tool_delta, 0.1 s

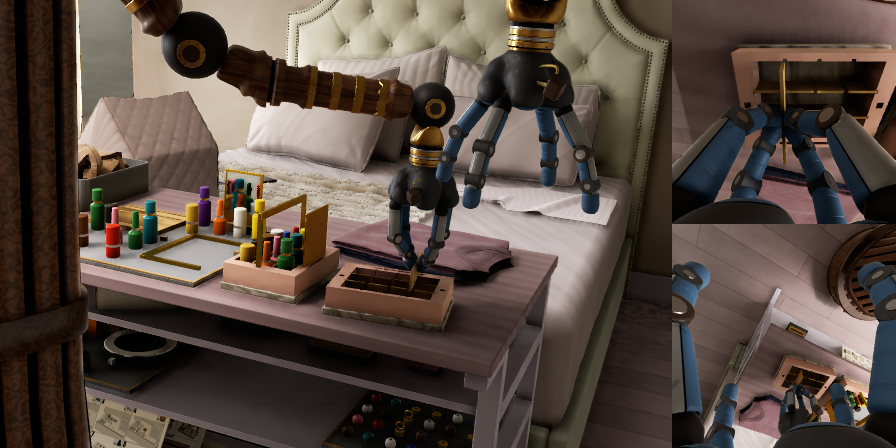R 256 227 1096, 0 100 0, -77 0 64, 195, tips 0 -110 179, 109 0 179, 0 109 179, -109 0 179. L 176 450 1436, 0 100 0, -87 0 -50, 2, tips 0 11 178, 11 -2 179, 1 -11 179, -10 1 177. Base. Camera 553, 2 26 96, 100 -6 0

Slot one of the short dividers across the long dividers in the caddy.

R500500500t500500500m500500500 L500500503501500500498t502471479i457507463m499543464r535493472 B500500500
